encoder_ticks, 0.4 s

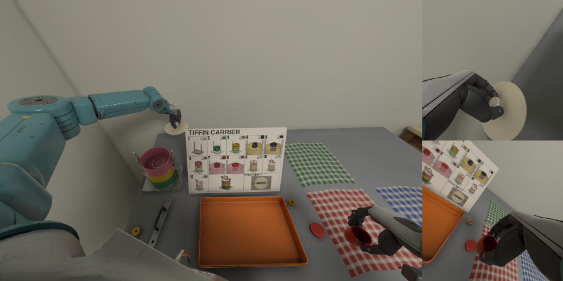R joints 70 87 -84 144 42 -58 61, 362 -292 202, 0 0 -100, 99 16 0, 37, tips 15 17 124, 21 69 125, 4 69 125. L joints 87 57 -96 76 65 -45 39, 609 421 179, 0 0 -100, -99 -15 0, 20, tips 16 -28 124, 21 -63 125, 4 -63 125. Torso joints 350. Base. Head 22 44. Camera 130 31 630, 67 27 -70, 38 -93 0
2848,3039,1094,3684,2523,1386,2740,37,15,17,124,21,69,125,4,69,125,3039,2701,959,2911,2792,1532,2496,20,16,-28,124,21,-63,125,4,-63,125,350,0,0,2048,2299,2549

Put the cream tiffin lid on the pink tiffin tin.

2851,3040,1096,3686,2527,1384,2739,22,16,32,122,20,60,123,5,63,123,3149,2743,957,2988,2837,1426,2479,6,17,-42,120,20,-54,123,4,-57,123,349,0,0,2048,2299,2549
